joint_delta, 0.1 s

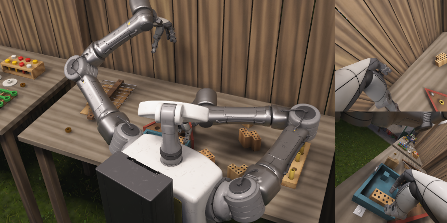R joints 94 24 -70 128 81 -55 27, 343 196 92, -1 -1 -100, -18 98 0, 21, tips 14 25 134, 17 77 135, 7 47 72, -11 45 64. L joints 77 90 -28 111 94 -99 43, 546 417 358, 0 0 -100, -100 0 0, 104, tips 9 10 133, 25 -112 135, 6 -113 135, -11 -113 131. Torso joints 580. Base. Camera -670 -598 1188, 62 51 -60, 62 -79 -4

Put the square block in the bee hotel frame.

R507544526503543489487511t499492500i500509500m500500506r500499505 L501499499500499499501500
